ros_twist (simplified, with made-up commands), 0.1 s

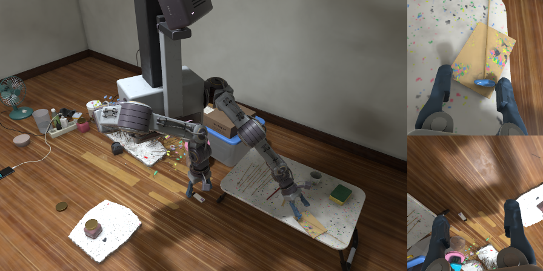R 312 -5 492, 0 0 -100, 0 -100 0, 72. L 465 411 302, 66 25 -71, 27 -96 -9, 58. Base. Camera 968 -385 1306, -69 41 -60, 50 87 2

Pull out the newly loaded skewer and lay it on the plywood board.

right_twist: {linear: {x: 0.000, y: 0.000, z: 0.000}, angular: {x: 0.00, y: 0.00, z: 0.00}}
right_gripper: {position: 0.072}
left_twist: {linear: {x: -0.046, y: -0.020, z: 0.170}, angular: {x: 0.00, y: 0.00, z: 0.00}}
left_gripper: {position: 0.058}
cmd_vel: {linear: {x: 0.000, y: 0.000}, angular: {z: 0.00}}
